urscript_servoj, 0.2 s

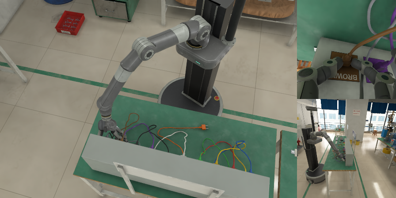R joints 16 71 3 64 -121 -38 6, 843 -75 869, 44 35 -82, -62 79 1, 16, tips 0 -20 175, 30 101 173, 0 19 177, -30 99 174. Torso joints 878. Base. Camera 1091 553 2471, -35 -35 -87, -64 77 -5
servoj([0.2878, 1.2433, 0.0583, 1.1257, -2.1077, -0.6668, 0.1052])
rq_move(229)
set_thumb([0.000, -0.020, 0.175])
set_index([0.030, 0.101, 0.173])
set_middle([0.000, 0.019, 0.177])
set_ring([-0.030, 0.099, 0.174])
set_torso([0.878])
set_base([0.000, 0.000, 0.0000])

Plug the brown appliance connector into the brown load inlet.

servoj([0.2859, 1.2408, 0.0603, 1.1331, -2.0997, -0.6555, 0.1154])
rq_move(217)
set_thumb([0.000, -0.026, 0.176])
set_index([0.030, 0.123, 0.158])
set_middle([0.000, 0.023, 0.178])
set_ring([-0.030, 0.122, 0.159])
set_base([0.000, 0.000, -0.0006])
